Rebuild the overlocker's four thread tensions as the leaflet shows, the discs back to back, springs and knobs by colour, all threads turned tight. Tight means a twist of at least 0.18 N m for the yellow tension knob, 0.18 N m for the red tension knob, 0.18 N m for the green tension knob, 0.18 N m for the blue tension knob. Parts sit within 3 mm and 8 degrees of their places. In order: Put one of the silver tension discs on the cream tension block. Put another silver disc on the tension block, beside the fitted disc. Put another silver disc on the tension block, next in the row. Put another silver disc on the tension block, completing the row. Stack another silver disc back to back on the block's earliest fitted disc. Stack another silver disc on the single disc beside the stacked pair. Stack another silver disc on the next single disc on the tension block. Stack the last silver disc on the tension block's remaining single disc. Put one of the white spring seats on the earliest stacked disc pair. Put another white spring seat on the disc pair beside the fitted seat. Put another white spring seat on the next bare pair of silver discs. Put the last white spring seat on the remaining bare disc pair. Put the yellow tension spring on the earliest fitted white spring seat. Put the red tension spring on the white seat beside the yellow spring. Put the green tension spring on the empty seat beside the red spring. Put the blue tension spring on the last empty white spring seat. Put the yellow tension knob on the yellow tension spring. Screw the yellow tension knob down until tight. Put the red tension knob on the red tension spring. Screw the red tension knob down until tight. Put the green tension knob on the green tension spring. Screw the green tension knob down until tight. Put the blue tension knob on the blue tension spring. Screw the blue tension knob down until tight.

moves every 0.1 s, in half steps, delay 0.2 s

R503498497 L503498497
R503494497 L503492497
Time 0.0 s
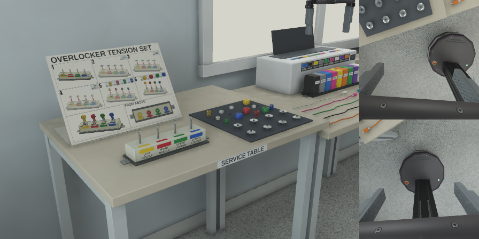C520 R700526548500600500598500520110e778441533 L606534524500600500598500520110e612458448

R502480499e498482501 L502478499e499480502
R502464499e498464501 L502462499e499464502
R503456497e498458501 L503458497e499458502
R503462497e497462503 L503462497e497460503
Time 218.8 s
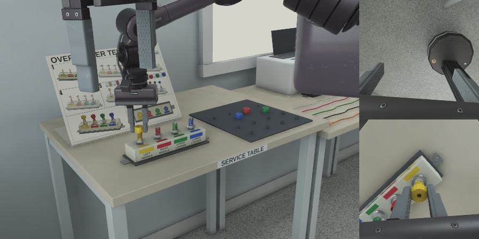C520 R467593488500600500401500517025e532498513 L480524358500600500544500590110e544449317

R502500501500616500500
R502500501500616500500e497504497
R502500501500616500500e496498495
R502500501500614500500e495502497
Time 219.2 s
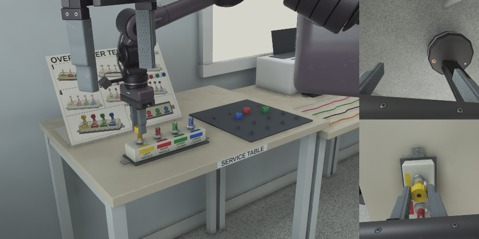C520 R467593488500600500451500587025e532499513 L480524358500600500544500590110e544448317

R502500501500616500500e497504497
R502500501500614500500
R502500501500576500500
R502500501500528500500e494504495
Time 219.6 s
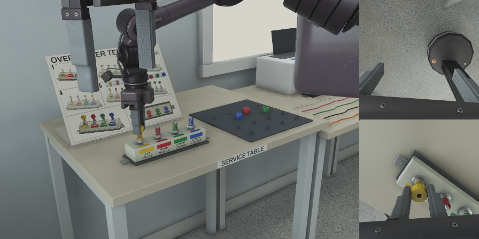C520 R467593488500600500536500593025e532498513 L480524358500600500544500590110e544449317

R502500501500506500500
hold
hold
R502500501500498500511
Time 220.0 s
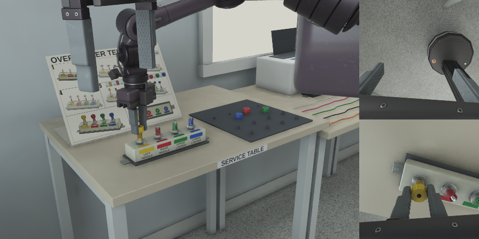C520 R467593488500600500557500582025e532500513 L480524358500600500544500590110e544449317

hold
hold
hold
R504498501500498500500
R504498501500462500500
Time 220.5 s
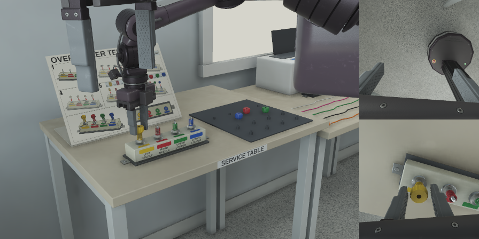C520 R467594488500600500556500583036e532500513 L480524358500600500544500590110e544449317

R504498501500414500500
R504496499500390500500e492470488
R502498499500384500500
R502498499500384500500
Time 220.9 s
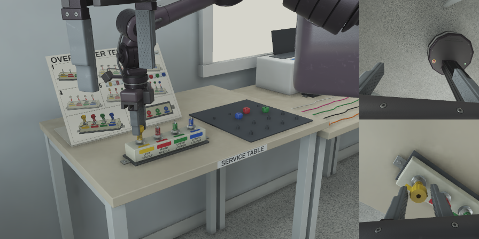C520 R467594488500600500517500599036e532498513 L480524358500600500544500590110e544449317

R502498501500384500500e493474483
R502498501500384500500
R504498501500384500500
R504498501500386500500e497486490
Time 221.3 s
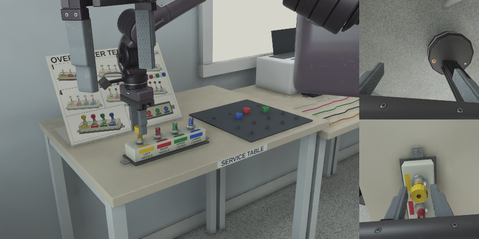C520 R467593488500600500434500575036e531491510 L480524358500600500544500590110e544449317

R502498501498386501500e498494494
R502498501498384501500e499500498
R502500501501384502500e497506497
R504500501501386502500e498508499
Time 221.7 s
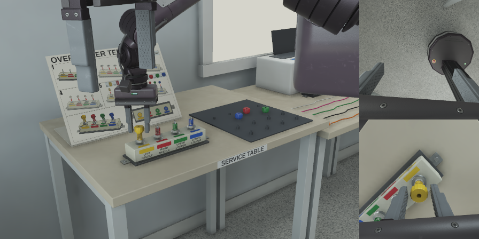C520 R467593488500600500400500497036e530487508 L480524358500600500544500590110e544449317

R504498501500384500500e496504495
R504498499500384500500e496502493
R502498499500384500500e496502493
R502500501500384500500e496504495
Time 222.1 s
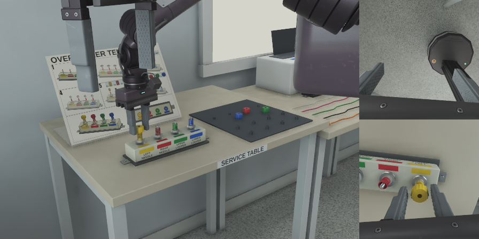C520 R467593488500600500440500420036e530488509 L480524358500600500544500590110e544449317

R502498501500384500500e500502500
R502498501500384500500e500502500
R502498501500386500500e500502500
R504500501500386500500e500504500
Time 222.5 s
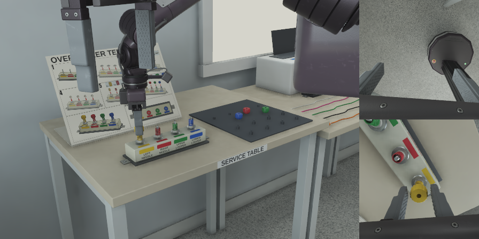C520 R467593488500600500524500403036e530488508 L480524358500600500544500590110e544449317

R504500501500384500500e496504495
R502498501500384500500e496500493
R502498501500384500500e496500493
R504498499500384500500
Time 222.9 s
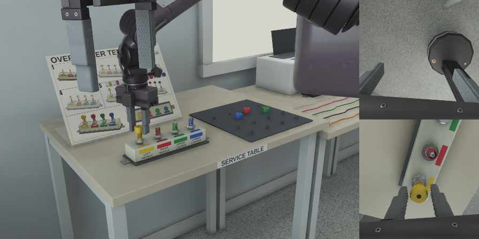C520 R467593488500600500590500456036e530488509 L480524358500600500544500590110e544449317

R502498499498388501500
R502498501500424500500
R504498501500470500500
hold
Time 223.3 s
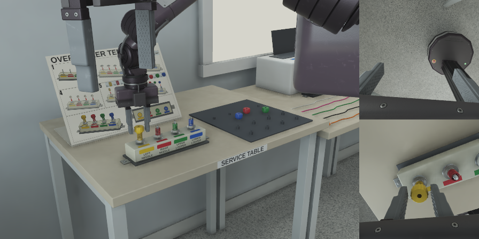C520 R467593488500600500593500537036e530484507 L480524358500600500544500590110e544449317

hold
R502500501500502500464
hold
hold
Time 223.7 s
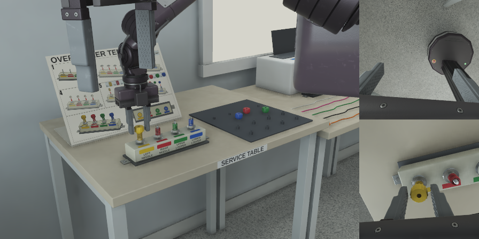C520 R467593488500600500590500543036e530483506 L480524358500600500544500590110e544449317

hold
hold
R502498501
R502498501500518500500
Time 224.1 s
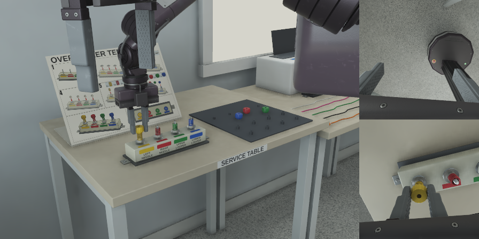C520 R467594488500600500590500543025e530483506 L480524358500600500544500590110e544449317

R502498501500564500500
R502498501500600500500
R502498501500612500500
R502498501500616500500
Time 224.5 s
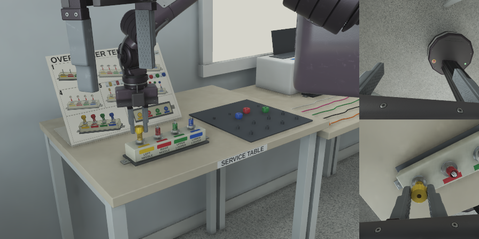C520 R467594488500600500599500512025e530485507 L480524358500600500544500590110e544449317

R502498501500616500500
R502498501500616500500
R502498501500616500500
R502498501500616500500
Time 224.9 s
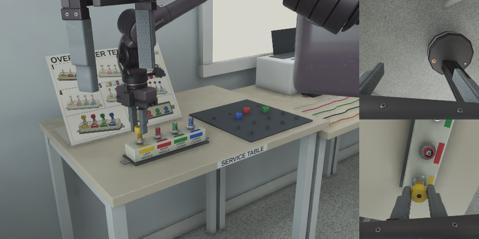C520 R467594488500600500572500431025e531492511 L480524358500600500544500590110e544449317

R502498501500616500500e500520500
R502498501500616500500e497506497
R502498501500614500500e497504497
R502498501500614500500e495498497
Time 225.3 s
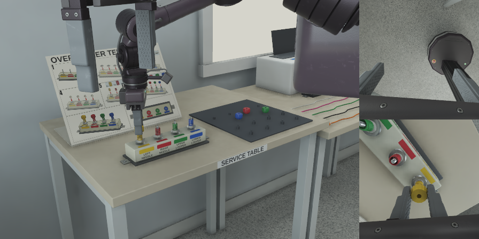C520 R467594488500600500492500400025e532498513 L480524358500600500544500590110e544449317

R502498501500616500500e495500497
R502498501500616500500e497504497
R502498501500616500500e495500497
R502498501500616500500e495498497
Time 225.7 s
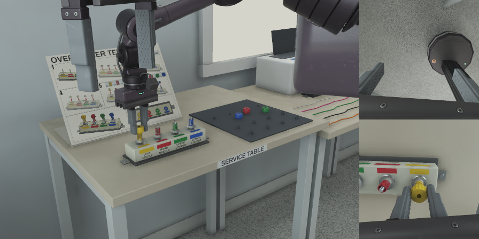C520 R467594488500600500418500443025e532498513 L480524358500600500544500590110e544449317

R502498501500616500500e497502497
R502498501500616500500e497502497
R502498501500616500500e497504497
R502498501500616500500e497506497
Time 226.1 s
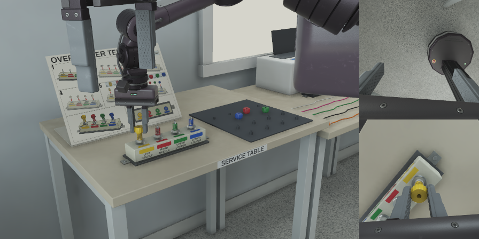C520 R467594488500600500404500528025e532498513 L480524358500600500544500590110e544449317

R502498501500616500500e496498495
R502498501500616500500e496494493
R502498501500614500500e496500495
R502498501500614500500e495504497
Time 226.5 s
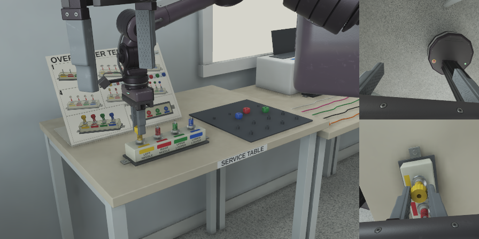C520 R467594488500600500461500592025e532498513 L480524358500600500544500590110e544449317

R502498501500616500500
R502498501500598500500
R502498501500552500500
hold
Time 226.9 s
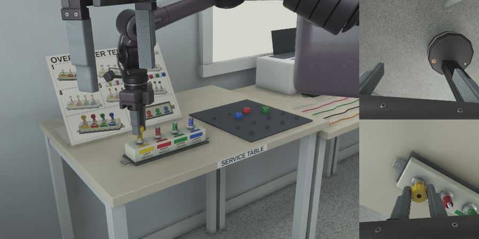C520 R467594488500600500545500590025e532500513 L480524358500600500544500590110e544449317

R502498501500502500500e496492493
Re494494493
hold
R502498501500500500511
